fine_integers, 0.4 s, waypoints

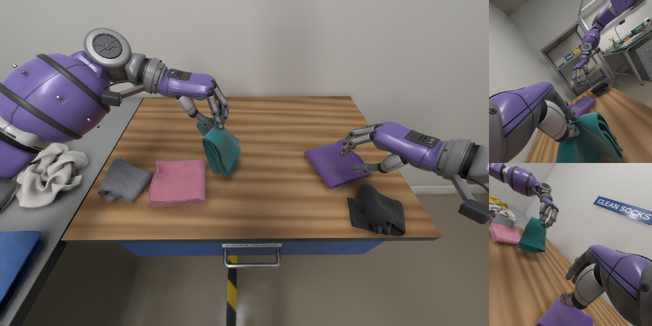R 458 -236 936, 36 31 -88, 67 57 47, 26, tips 15 26 124, 21 67 125, 4 68 125, -13 67 122. L 532 60 976, -1 -42 -91, 1 91 -42, 4, tips 15 -32 125, 22 -51 126, 3 -52 126, -13 -47 122. Base. Head 0 50. Camera 180 0 1255, 64 0 -77, 0 -100 0
45842,-23608,93601,12021,25976,6555,2618,1498,2618,12445,2095,6697,12539,392,6775,12508,-1255,6739,12206,53214,6008,97561,-125,-30616,6747,449,1477,-3162,12520,2242,-5057,12578,316,-5166,12595,-1293,-4705,12230,0,0,0,-10,8718

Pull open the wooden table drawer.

45737,-23605,93666,12015,25952,6560,2625,1487,2629,12444,2134,6725,12549,444,6771,12511,-1253,6744,12203,53103,6016,97634,12,-30626,6750,0,1861,-6609,11065,1851,-3114,11695,514,-4147,12035,-1272,-4698,12191,-9474,1,0,-20,8685
